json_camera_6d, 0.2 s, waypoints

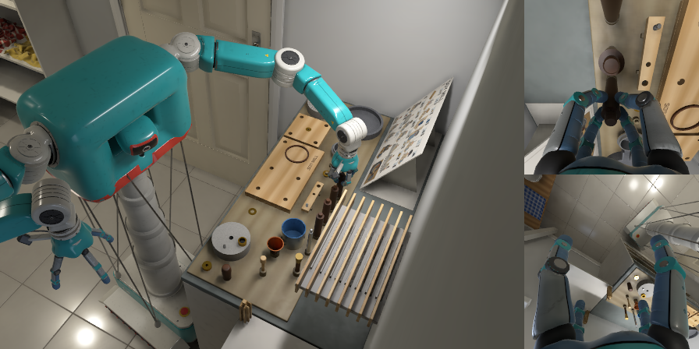R -392 190 1027, -1 65 76, 61 -60 52, 126, tips 0 -73 123, 72 0 123, 0 72 123, -72 0 123. L 259 14 1530, -1 65 76, -95 22 -20, 19, tips 0 15 123, 16 0 123, 0 -17 123, -16 0 123. Base. Camera 1279, 1 -65 -76
{"right": {"position": [-0.392, 0.190, 1.027], "rotation": [-0.794, -0.469, 0.387, 0.608, -0.599, 0.521], "gripper": 0.126, "thumb": [0.000, -0.073, 0.123], "index": [0.072, 0.000, 0.123], "middle": [0.000, 0.072, 0.123], "ring": [-0.072, 0.000, 0.123]}, "left": {"position": [0.259, 0.014, 1.530], "rotation": [0.298, 0.726, -0.620, -0.955, 0.221, -0.200], "gripper": 0.019, "thumb": [0.000, 0.015, 0.123], "index": [0.016, 0.000, 0.123], "middle": [0.000, -0.017, 0.123], "ring": [-0.016, 0.000, 0.123]}, "base": [0.000, 0.000, 0.000]}

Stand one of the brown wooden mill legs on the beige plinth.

{"right": {"position": [-0.392, 0.190, 1.027], "rotation": [-0.794, -0.467, 0.389, 0.608, -0.599, 0.521], "gripper": 0.126, "thumb": [0.000, -0.073, 0.123], "index": [0.072, 0.000, 0.123], "middle": [0.000, 0.072, 0.123], "ring": [-0.072, 0.000, 0.123]}, "left": {"position": [0.256, -0.001, 1.511], "rotation": [0.300, 0.725, -0.620, -0.954, 0.222, -0.202], "gripper": 0.004, "thumb": [0.000, 0.000, 0.114], "index": [-0.007, 0.000, 0.109], "middle": [0.000, 0.005, 0.109], "ring": [0.007, 0.000, 0.109]}, "base": [0.000, 0.000, -0.001]}
